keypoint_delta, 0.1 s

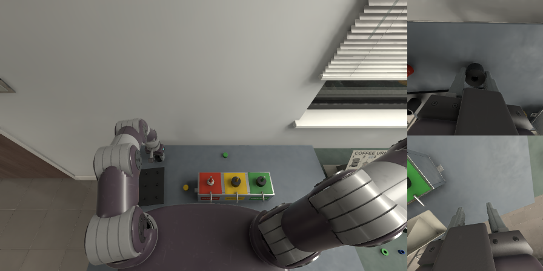R 438 753 163, 1 100 1, 96 0 -28, 52. L -266 929 491, 0 100 -1, 99 0 -17, 42. Base. Head 0 55. Camera 1736, 0 82 57, 100 0 0

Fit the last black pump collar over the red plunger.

R500500500500500500500500500 L508481495496500502505500498 B500500500 E501500
